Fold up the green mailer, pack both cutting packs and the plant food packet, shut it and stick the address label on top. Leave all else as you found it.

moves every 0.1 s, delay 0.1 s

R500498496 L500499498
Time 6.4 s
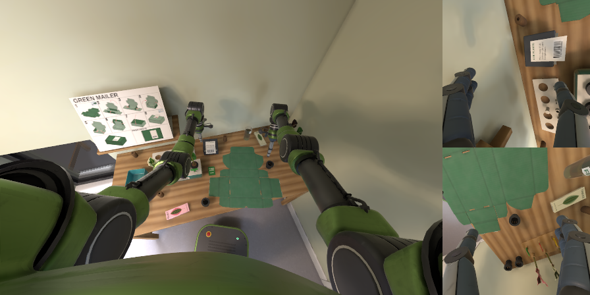C557 R575698381500600500512500599126t500425646i512574647m488574647e568611318 L469697411506588548489548413126t500575645i512426647m488426647e457634313 E508557

hold
hold
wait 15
R499499496501501500500t500501500i500499500m500499500 L500497499501500500500t500499500i500501500m500501500
R499506497503508498500t500509500i500491500m500491500 L500486498507500499500t500491500i500509500m500509500
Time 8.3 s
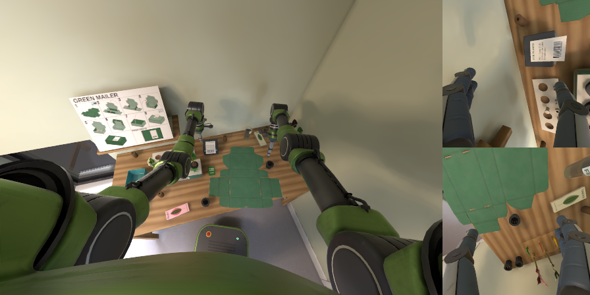C557 R576698381500600500512500599126t500425646i512574647m488574647e568610318 L469697411506588547489548413126t500575645i512426647m488426647e457634313 E508557

R499514498506517497500t500512500i500488500m500488500 L500473495515500498500t500488500i500512500m500512500
R499521497509527496500t500511500i500489500m500489500 L501463486525500496500t500489500i500511500m500511500
R499525495511533496500t500510499i500490499m500490499 L503458476532500495500t500489500i500511500m500511500
R497526491510539497500t500511500i500489500m500489500 L506463464529491492500t500489500i500511500m500511500
R495525487509542499500t500511500i500489500m500489500 L509471455520480487500t500489500i500511500m500511500
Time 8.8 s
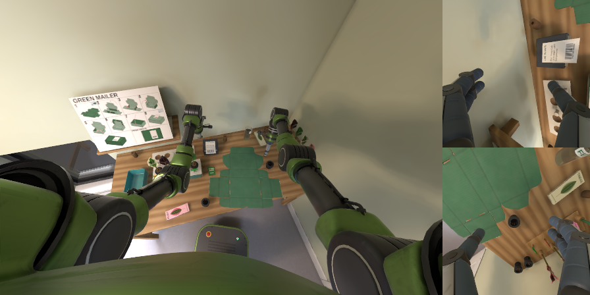C558 R575704381505600507537491593104t500438646i512560647m488560647e568621311 L469687408509574566491567426105t500562646i512439647m488439647e455645298 E508557

R492522481507545501500t500512500i500488500m500488500 L511483450508470480500t500489500i500511500m500511500
R490520477505545503500t500511498i500489497m500489497 L512492448499467475500t500489498i500511497m500511497
R486516472502546506500t500511494i500489493m500489493 L511497449492467472500t500489494i500511494m500511494
R481511467500545509500t500512488i500488487m500488487 L510499450487470471500t500488489i500512488m500512488
R476505462497544512500t500512485i500488486m500488486 L509502451483472470500t500487485i500513486m500513486
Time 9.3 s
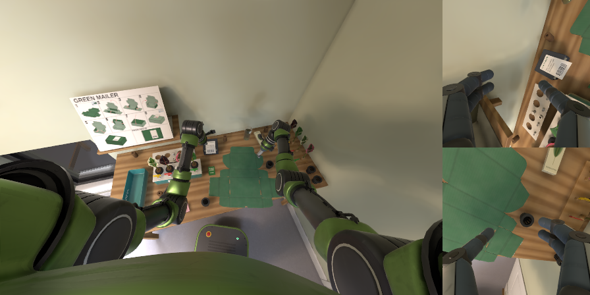C557 R572714375510599511584485552069t500456644i512542644m488542644e568639294 L473679390498564577535573441071t500545644i512457644m488457644e453655275 E508557

R472500458495543515500t500506495i500499500m500499500 L508506453480473470500t500494495i500502499m500502499
R473496461494538515500t500507498i500496499m500496499 L507514458477474471500t500493498i500504499m500504499
R476494466494530514500t500503497i500497497m500497497 L506522466475474473500t500497497i500503497m500503497
R483494478496519510500t500505497i500495496m500495496 L504527477471475478500t500495497i500505496m500505496
R491496488t500510495i500492497m500492497 L502530487467476484500t500490494i500508496m500508496
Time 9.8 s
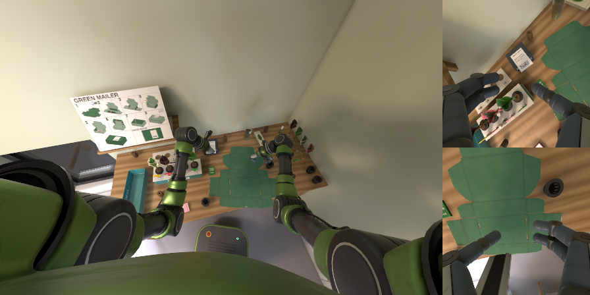C557 R562714360496600502600504496045t500469633i512532635m488532635e566651274 L477683371502583556581532450047t500532634i512468636m488468636e451657267 E508557

R497499496499504502500t500499499i500500498m500500498 L501530495464478489500t500503499i500497499m500497499
Rt500497499 L500529500463478493500t500503499i500499498m500499498
L500527501468479495500t500505500
L500523500475481496500
L500516499485486497500
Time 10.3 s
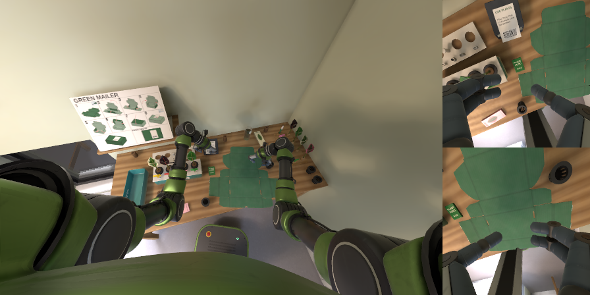C557 R560714357491600501599509487042t500470630i512529631m488529631e565653269 L478697367506599511597497474044t500531630i512470631m488470631e451654280 E508557

L499508498
hold
L500500498500499500500
R500499499 L500500499
hold
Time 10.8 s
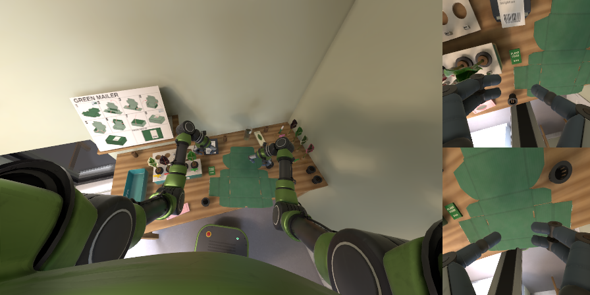C557 R560714357491600501599509487043t500469629i512530631m488530631e565653270 L478701367509600499599491487044t500531629i512470631m488470631e451653284 E508557

B500498501
B500490504
B500477509
B500462515
B500450519
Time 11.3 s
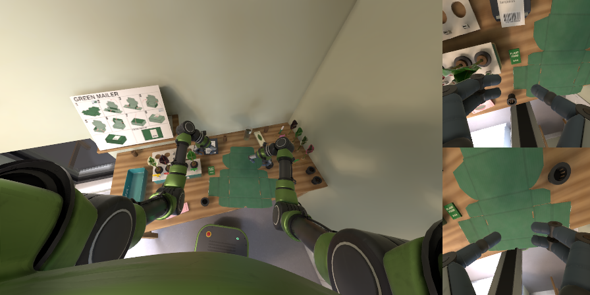C557 R561713357492600501599508487043t500469629i512530631m488530631e568653269 L479701367509600499599491488044t500531629i512470631m488470631e454653283 E508557

B501443522
B501442523
B501445522
B500453518
B500465514
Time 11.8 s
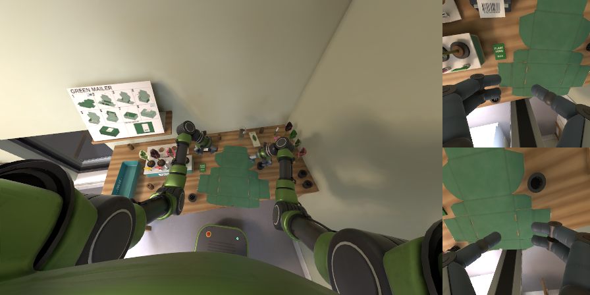C557 R559714357491600501599509487043t500469629i512530631m488530631e563653270 L477701367508600499599492488044t500531629i512470631m488470631e449653284 E508557

B500479509
hold
hold
hold
hold
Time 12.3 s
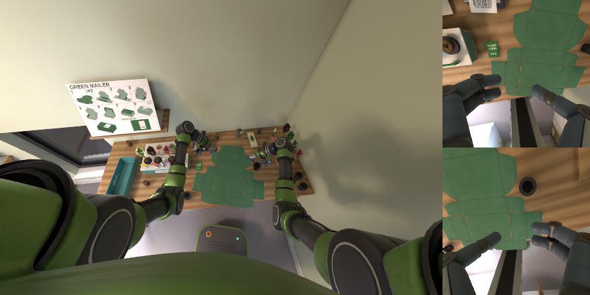C557 R558713357491600501599509487043t500469629i512530631m488530631e564653269 L477701367508600499599492488044t500531629i512470631m488470631e449653284 E508557

hold
hold
R502501499 L502500498 B500500500
R500505499e500505502 L500504499e500505502
R498511499e500512502 L498512499e500512502
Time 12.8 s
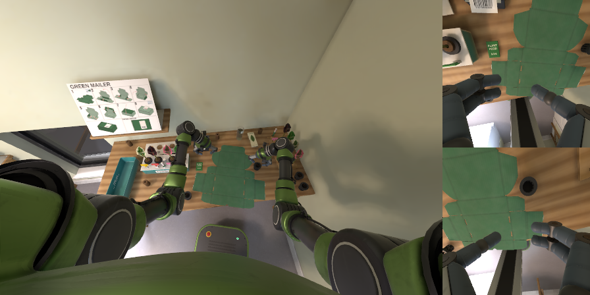C557 R559714357491600501599509487043t500469629i512530631m488530631e564653269 L478701367508600499599492488044t500531629i512470631m488470631e450653284 E508557

R498520499e500520502 L498521499e500520502
R499527499e500524502 L499528499e500524502
R500531499e501526502 L501531499e500526501
R501531499e500526502 L501531499e500526502
R501527499e500526502 L501527499e500526502
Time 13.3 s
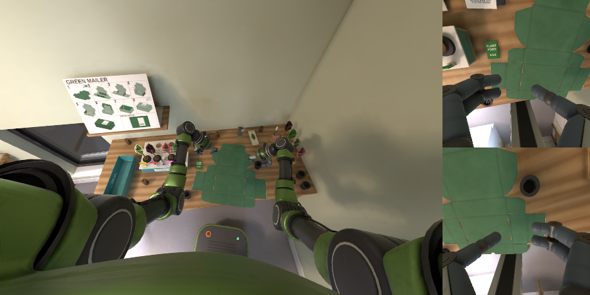C557 R560715357491600501599509487043t500469629i512530631m488530631e565653269 L478702367509600499599491488044t500531629i512470631m488470631e451653283 E508557

R500527499e500526502 L500526499e500526502
R500526499e500526502 L499525499e500526502
R499526499e500526502 L499525499e500526502
R500525499e500526502 L500526499e500526502
R500525499e500526502 L500525499e500526502
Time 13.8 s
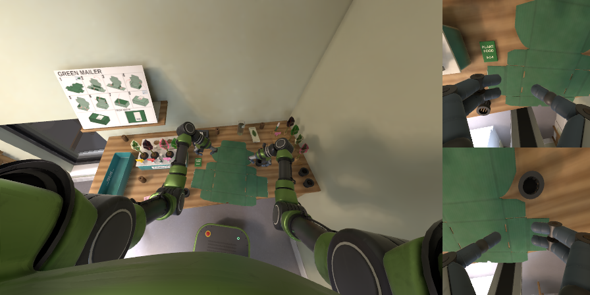C557 R560715357491600501599509487043t500469629i512530631m488530631e565653270 L478703367508600499599491488044t500531629i512470631m488470631e451653284 E508557

R500524499e500526501 L500525499e500526502
R500524499e500526501 L500524499e500526502
R500521499e500526501 L500521499e500526502
R500515499e500521501 L500514499e500521502
hold
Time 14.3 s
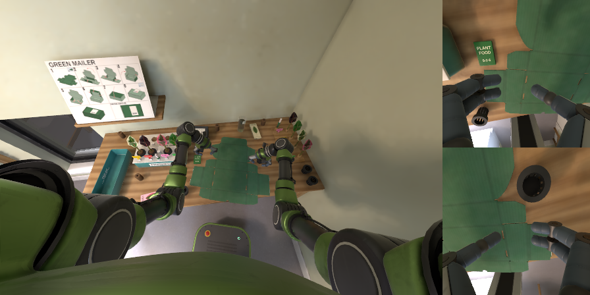C557 R560715357491600501599509487043t500469629i512530631m488530631e565653270 L478702367508600499599491488044t500531629i512470631m488470631e451653283 E508557

R500501499
hold
hold
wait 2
E499501
E491513
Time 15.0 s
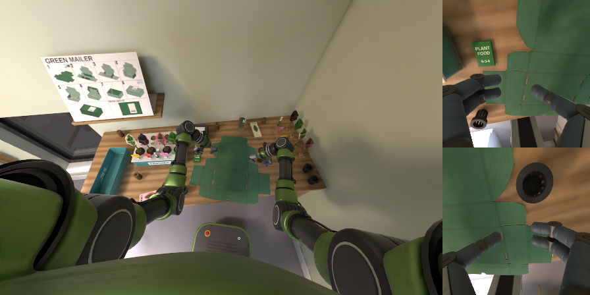C557 R560713357491600501599509487043t500469629i512530631m488530631e565653269 L478701367509600499599491488044t500531629i512470631m488470631e451653284 E508557

E478533
E469548
E470546
hold
hold
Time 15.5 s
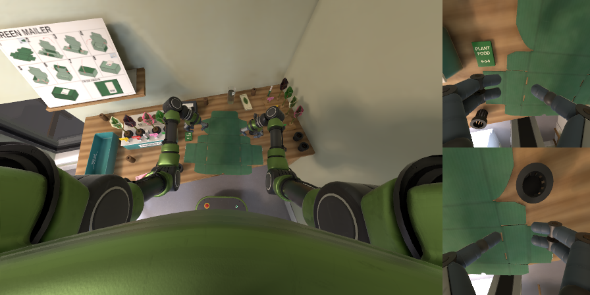C567 R545711365491600500600509499043t500469629i512530631m488530631e560650279 L463698366509600500600491499044t500531629i512470631m488470631e445650280 E501567

hold
hold
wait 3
L498513498
L496526496
L494535495
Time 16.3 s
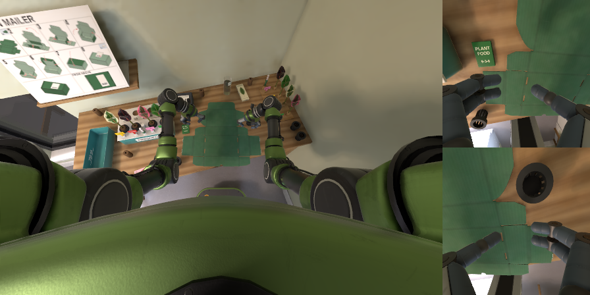C569 R543710367491600500600509501043t500469629i512530631m488530631e560650281 L460698366509600500600491501044t500531629i512470631m488470631e444650279 E500569

L494533495
L496523496
hold
hold
hold
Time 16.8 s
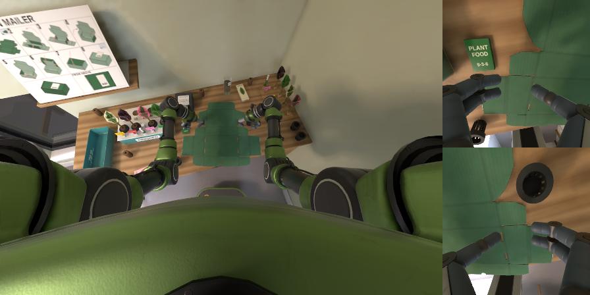C569 R543710367491600500600509501043t500469629i512530631m488530631e560650281 L459710364509600500600491501044t500531629i512470631m488470631e444650278 E500569

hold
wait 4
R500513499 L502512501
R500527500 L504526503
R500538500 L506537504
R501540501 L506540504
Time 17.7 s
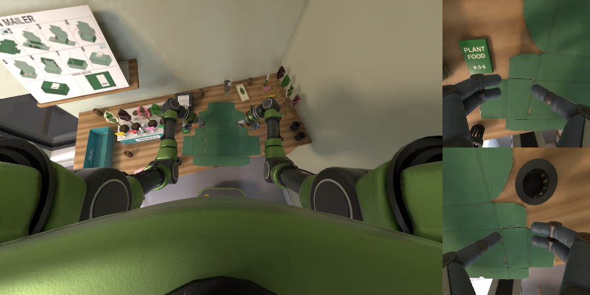C569 R543715367491600499600509501043t500469629i512530631m488530631e560649281 L459715365509600500600491501044t500531629i512470631m488470631e444650279 E500569

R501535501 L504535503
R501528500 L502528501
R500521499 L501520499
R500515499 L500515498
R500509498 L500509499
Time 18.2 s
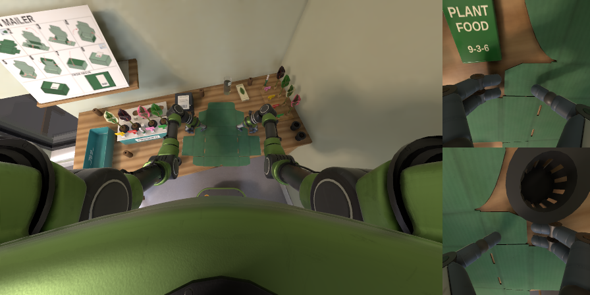C569 R543729367491600499600509501043t500469629i512530631m488530631e560648285 L461728366509600500600491501044t500531629i512470631m488470631e444648283 E500569

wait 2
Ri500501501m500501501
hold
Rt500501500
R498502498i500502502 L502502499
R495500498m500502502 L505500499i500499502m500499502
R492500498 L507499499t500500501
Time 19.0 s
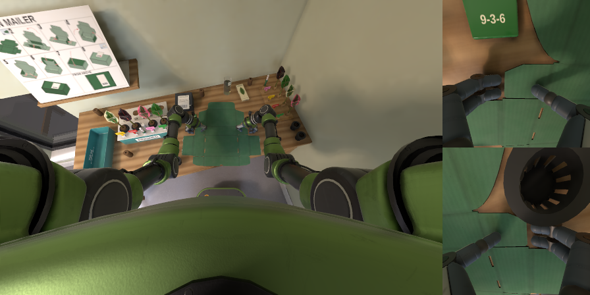C569 R543729368491600500600509501043t500469629i512529630m488529630e560647287 L461729367508600500600492501043t500531629i512471630m488470630e444648285 E500569

R491500498 L508499499i500499502
R492500498 L507500499
Rm500500501
R497499498 L503499498
R498496498i500498500m500498500 L502496498i500501500
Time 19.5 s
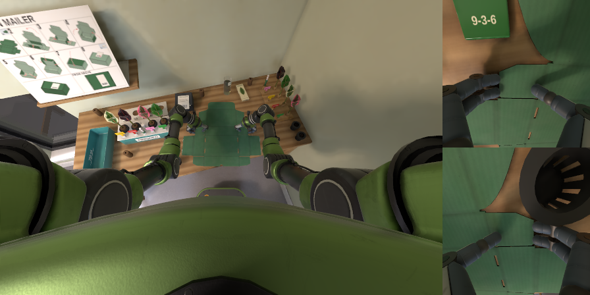C569 R540729368492600500600508501045t500469629i512532631m488532631e559648286 L463729367508600500600492501046t500531630i512468631m488468631e445648284 E500569

R498493498 L502492498i500502500m500502500
R498489498i500497499m500497499 L502489498i500502499
R497486498i500497499m500497499 L503486498i500503499m500503499
R496483498i500496499m500496499 L504483498
R494481499 L506481499i500504498m500504498
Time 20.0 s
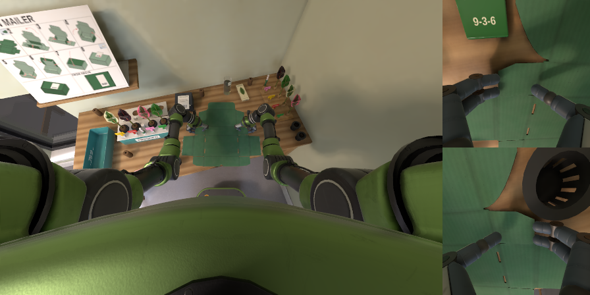C569 R540726367491600500600509501045t500469629i512532632m488532632e559648284 L463726366508600500600492501046t500531630i512468632m488468632e445648282 E500569

R491480499m500495498 L509480499
R488480499i500495498 L512480499i500504498m500505498
R484480499m500495498 L516480499i500504498
R489484499i500495498m500494498 L511484499i500505498m500505498
R500492499i500495499 L499492499
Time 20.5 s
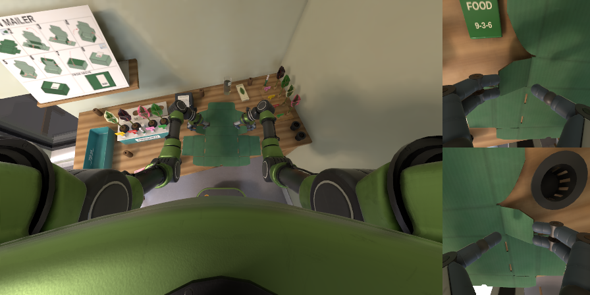C569 R537718367492600500600508500044t500469629i512531631m488531631e558649282 L467718367508600500600492501045t500531630i512469630m488469631e446649281 E500569

R513504499 L486504499m500504499
R522515499i500499500m500498500 L477515499i500501500m500501500
R521523499i500502501m500502501 L479523499i500498501m500498501
R512529498i500503501m500503501 L488528498
R500525498m500503501 L501525499
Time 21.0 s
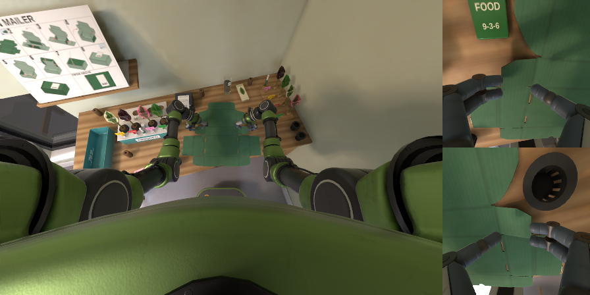C569 R541720367491600500600509501040t500469629i512527630m488527630e559649283 L462720366509600500600491501042t500531630i512472629m488472629e445649281 E500569

R487516499 L513516499
R477501500 L522502499i500499501
R471488499 L528488499
R469478499501500501500 L531478499501500499500
R468472498500500503500 L532472499500500497500
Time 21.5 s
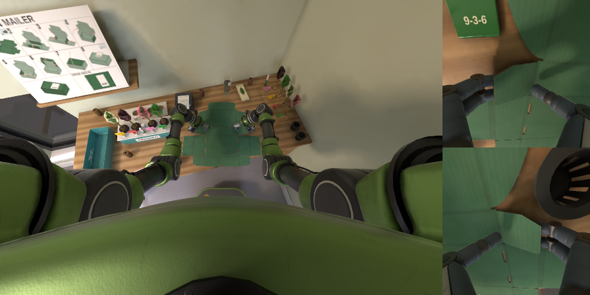C569 R536726367491600500600509501043t500469629i512530631m488530631e558648284 L467726366508600500600492501044t500531630i512470631m488470630e446648282 E500569

R474475498500500504500 L527475498500500496500
R484484499 L517484499
R493493499 L507493499
Lm500502500
hold
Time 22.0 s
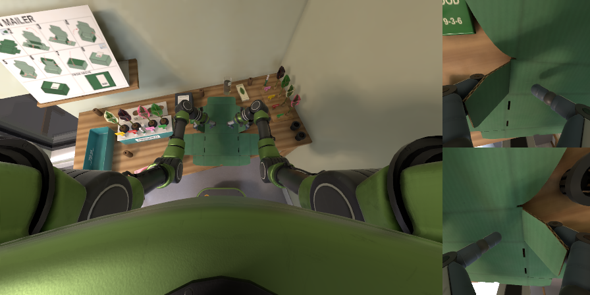C569 R527718367488599500599512501044t500469629i512531631m488532631e556649282 L476717366512599500599488501045t500531630i512470631m488468631e448649281 E500569

Rm500497499 Li500501499
Lm500503499
R496499499500500501500 L504499499500500499500
R486499499500500504500m500497499 L514499499500500495500
R475500500500500508500i500499499 L525500499500500492500m500503500
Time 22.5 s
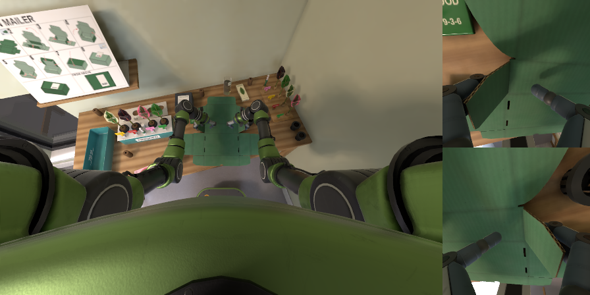C569 R527718367487599500599513501044t500469629i512531631m488531631e556649282 L477717366512599500599488501045t500531630i512470630m488469631e448649281 E500569

R471505500500500511500m500497499 L529505499500500489500m500504500
R473511499501500512500i500498499m500497499 L527511499500500489500
R481518498501500511500 L519518499500500489500i500501500
R488520499500500510500 L511520499501500490500
R494517499500500508500t500498500 L506518499501500491500t500501499
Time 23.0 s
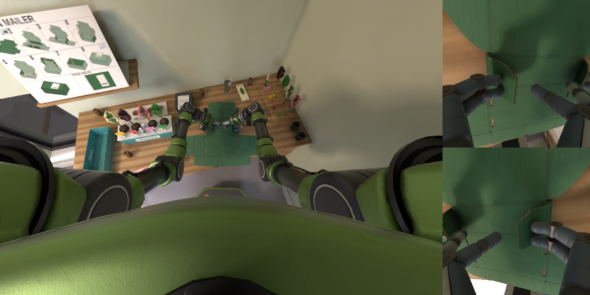C569 R517721367474597500597526501041t500471629i512530630m488529630e555648284 L487720367526597500597474501042t500530630i512470630m488472630e449648283 E500569

R497513499500500505500i500500501m500500501 L503513499501500494500t500502499m500499500
R499508499t500497500i500501501m500502501 L501508499
R500499499500500499500 L500499499500500502500t500502500m500497501
R502480499500500493500i500502501 L498480499500500508500t500502500i500499501
R505462499500500487500 L495462499500500514500
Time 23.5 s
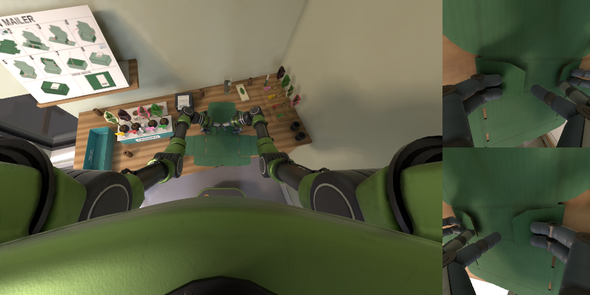C569 R515725367466594500594534500042t500469629i512529630m488528630e555647287 L488725367535594500594465501042t500531629i512471630m488472630e449647286 E500569

R510449499500500482500t500499501 L490449498500500517500m500498500
R515449493500500482500 L485449493500500518500
R519463479500500487500 L481463479500500513500
R522479463500500492500i500499500 L478479463500500508500
R525491448500500496500t500501500 L475492448t500499500
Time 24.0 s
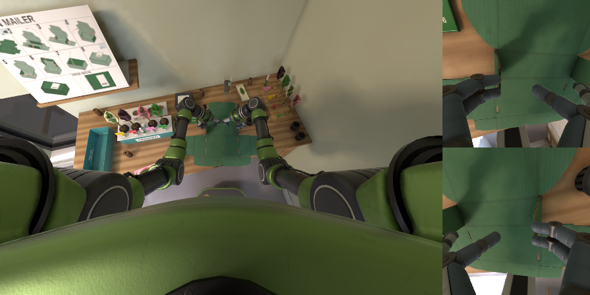C569 R520709365484599500599516501045t500468630i512530631m488530630e554650279 L483708365516599501599484501045t500532629i512470631m488470631e450650278 E500569

R527496441500500497500 L472497441500500503500m500501500
R530500438t500501499 L470500438
R532504439500500498500 L468504439499500502500
R533509441 L467508440499500502500
R531515443499500498500 L469515443
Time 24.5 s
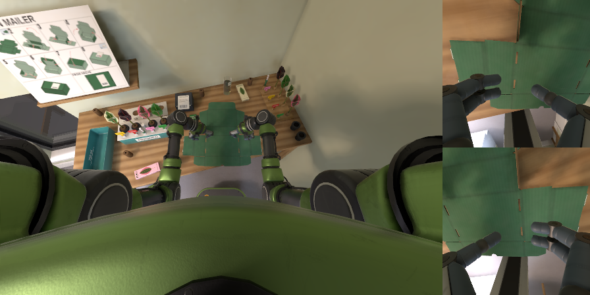C569 R532707343488599500599512501043t500469629i512530631m488530630e557655256 L472707342512599501599488501044t500531629i512470631m488470631e447655255 E500569

R526526446499500498500 L474526446500500502500
R519535450 L481535450500500502500
R512540458500500498500 L488540458
R507536468 L493536468499500502500
R504524481 L497524481
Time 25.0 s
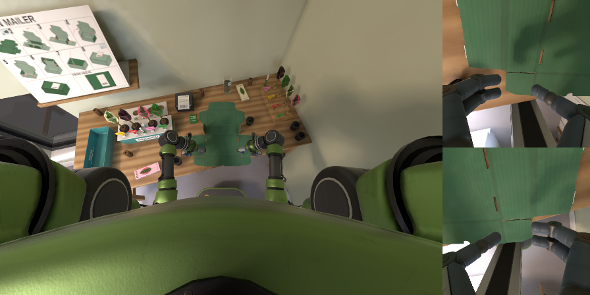C569 R542718322490599500599510501043t500469629i512530631m488530630e556655236 L462718321510600501600490501044t500531629i512470631m488470631e448655235 E500569

hold
hold
hold
hold
hold
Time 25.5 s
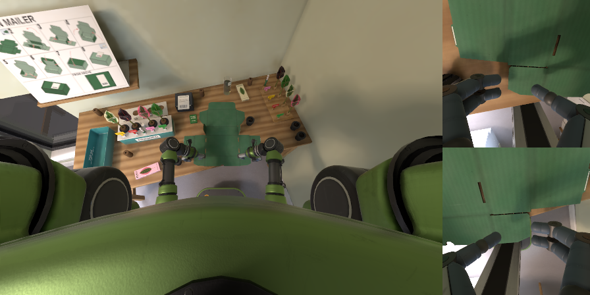C569 R543724317491600500600509501043t500469629i512530631m488530630e555654233 L461724316509600500600491501044t500531629i512470631m488470631e449654232 E500569

hold
R500499499
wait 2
R503506500500499500500 L503507499
R506512501 L506513499501499500500
R506515502 L506516499
R503513501 L504513500
R501508500 L501508500500500500500
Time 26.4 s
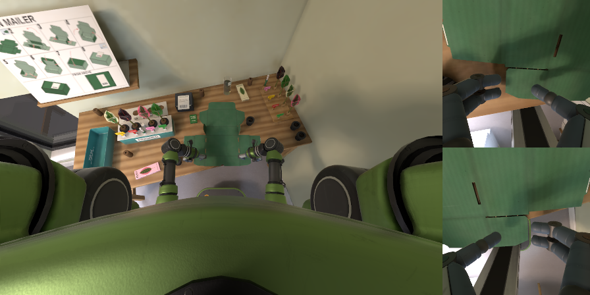C569 R545727317491600500600509501043t500469629i512530631m488530630e555654234 L462727316509600500600491502044t500531629i512470631m488470631e449654232 E500569

L501503500
R497501499 L503500499
R494500499 L506500499
R492500499 L507500499
R493500499 L507500499
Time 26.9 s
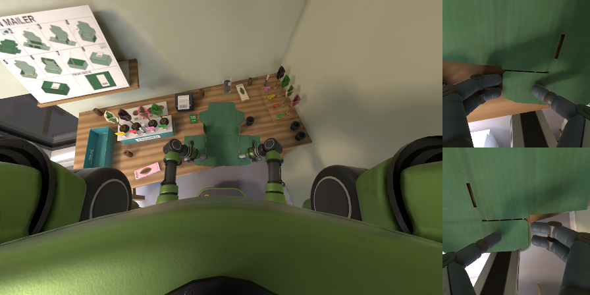C569 R544729317491600500600509501043t500469629i512530631m488530630e556655235 L463729316508600500600492502044t500531629i512470631m488470631e448654232 E500569

R495500499i500501500 L505500499
R497499499
R498497499 L502497499
R498493499i500498499 L502494499i500503499
R498490499i500497499m500497499 L502490499
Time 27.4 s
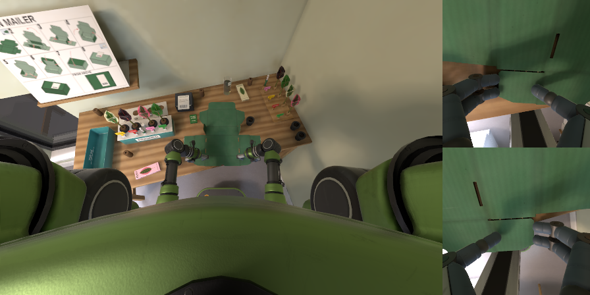C569 R542729317491600500600509501045t500469629i512532631m488532631e556655234 L465729316508600500600492502046t500531629i512468631m488468631e448654232 E500569

R498488499m500496499 L502488499m500503499
R497486499i500496499 L503485499i500504499m500504499
R495483499 L505483499
R492481499i500495499m500495499 L508481499i500505499m500505499
R490479499 L510480499
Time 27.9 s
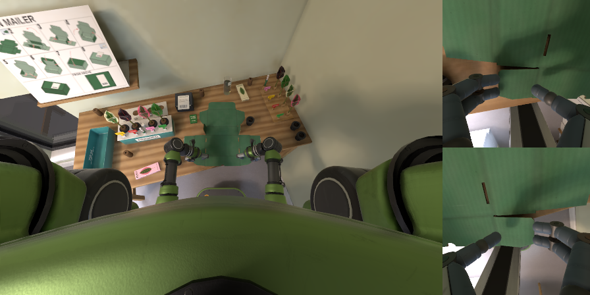C569 R542724317491600500600509501046t500469629i512532631m488532631e556654233 L466724316508600500600492502046t500531629i512468631m488468631e448654231 E500569

R486479499m500494499 L514480499
R486481499i500494499 L514482499i500506498m500506498
R495488499 L505488499
R508498499m500495499 L493498499
R519510500 L481510499
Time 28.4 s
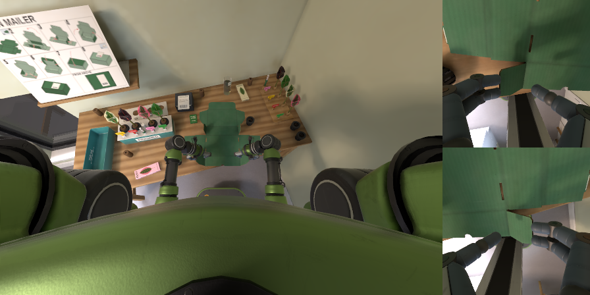C569 R537716317492600500600508501042t500469629i512529630m488529630e557654232 L470716316508600500600492502043t500531629i512471630m488471630e447654230 E500569

R523520500i500502500m500502500 L477520499i500498501m500498501
R517527500i500503501m500503501 L483527499i500497501m500497501
R507529499 L494529499
R493521499 L507521499i500498501m500498501
R484511499i500501500m500501500 L516511499
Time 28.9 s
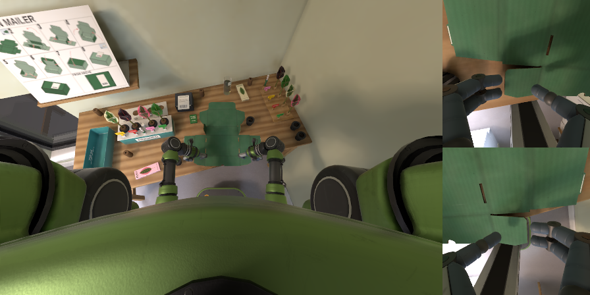C569 R544724317491600500600509501042t500469629i512529631m488529630e555654234 L463724316509600500600491502043t500531629i512471630m488471630e448654231 E500569

R484503499 L515503499
hold
R496500499500500500500
hold
hold
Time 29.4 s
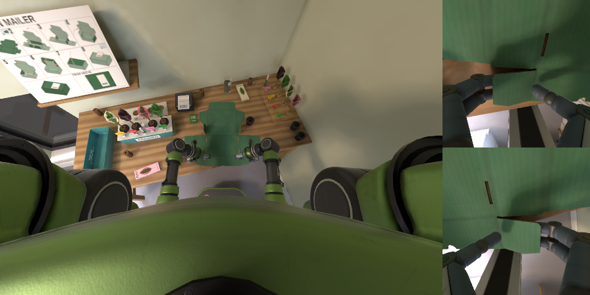C569 R540727317491600500600509501043t500469629i512530631m488530631e556654234 L468727316508600500600492502044t500531629i512470631m488470631e447654232 E500569

hold
R490490499 L511491500
R479481499 L522482500
R471473499500500502500 L530474500500500498500
R468473499500500504500 L532472499500500495500
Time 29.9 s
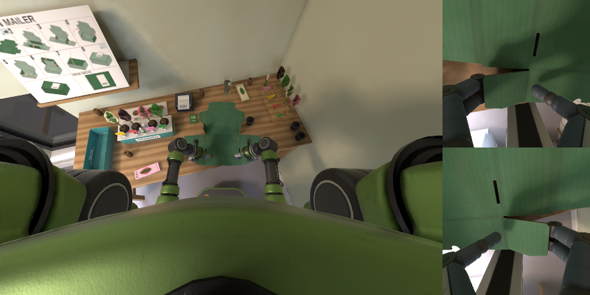C569 R536723317491600500600509501043t500469629i512530631m488530631e557654233 L472724316508600500600492502044t500531629i512470631m488470631e447654231 E500569

R467480499500500508500 L533479499500500492500
R466489499500500510500 L534489499500500490500
R467501499500500512500 L533501499500500488500i500502499
R471509499500500512500 L529510499500500488500
R479517499500500511500 L521517499500500489500
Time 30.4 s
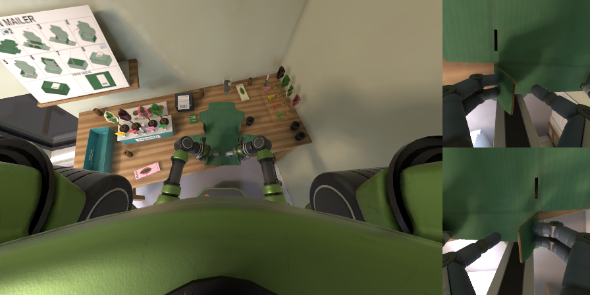C569 R522718317480598499598520501045t500469629i512531631m488531631e559654233 L486718317520598500598480502045t500531629i512469631m488469631e445654232 E500569

R487520499500500510500 L513520500501500490500
R493518499500500509500i500499500 L507518500501500491500
R496515499500500506500i500499500 L504515500501500494500t500503500
R498510499t500497500 L501510500
R500503499 L500503499500500501500
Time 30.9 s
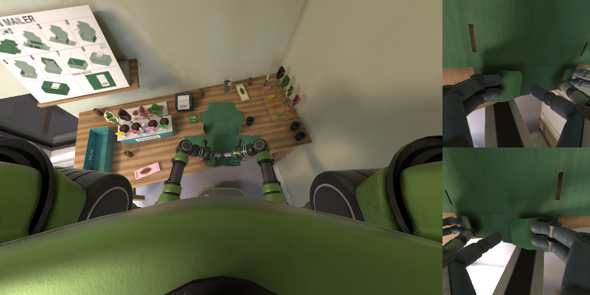C569 R517725317465594499594535501042t500470629i512529630m488530630e558655235 L490725317535594501594465501042t500530629i512470630m488471630e445655233 E500569

R502485499501500493500 L498484499500500507500t500502500m500499500
R504466499501500487500i500501500 L496465499500500513500
R509451499501500483500t500498501 L491451499500500517500
R515447500500500482500 L485447500500500518500
R525459508500500485500 L475459508500500515500
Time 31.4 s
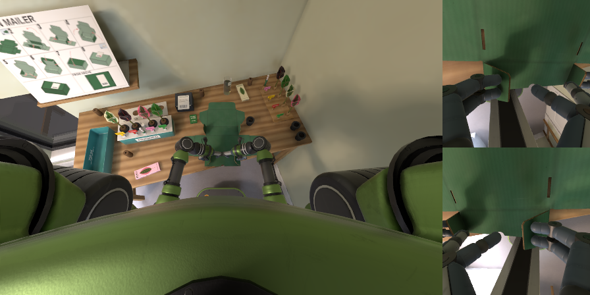C569 R519715317476597500597524502043t500468630i512529630m488530630e559654233 L488715316524597501597476501044t500531629i512470630m488470630e445654232 E500569

R534475518500500490500t500499500 L466475517
R542490527t500501499 L457490526499500505500t500499500
R547497531500500497500 L452497531499500503500
R551503532 L449503532
R552508530500500497500t500501500 L448508530500500502500
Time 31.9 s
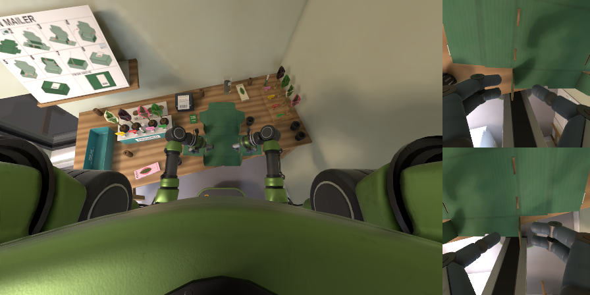C569 R535706326487599500599513502044t500468629i512530630m488530630e557655239 L472706325513599500599487501044t500532629i512470630m488470630e447655237 E500569

R552513528 L448513527500500503500
R551518527500500497500 L449518526
R547525525 L452525524
R542532523500500498500 L457532523501500502500
R532537519500500498500 L467537519
